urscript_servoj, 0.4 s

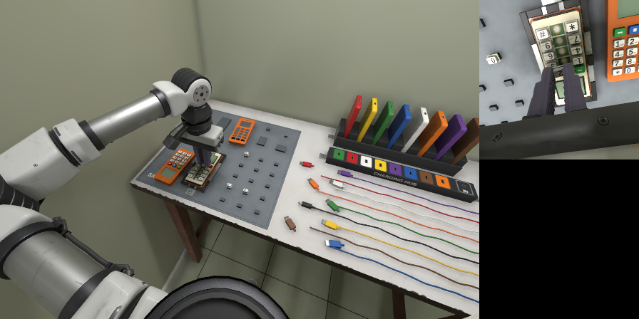R joints -55 98 83 116 80 93 155, 676 -26 54, 0 0 -100, 60 80 0, 12. Torso joints 524. Base. Camera 247 -20 513, 66 -17 -74, -25 -97 0
servoj([-0.9594, 1.7028, 1.4525, 2.0172, 1.4002, 1.6223, 2.7109])
rq_move(228)
set_torso([0.524])
set_base([0.000, 0.000, 0.0000])

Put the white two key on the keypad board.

servoj([-0.9746, 1.6938, 1.4666, 2.0124, 1.4163, 1.6166, 2.7336])
rq_move(235)
set_base([0.000, 0.000, 0.0002])
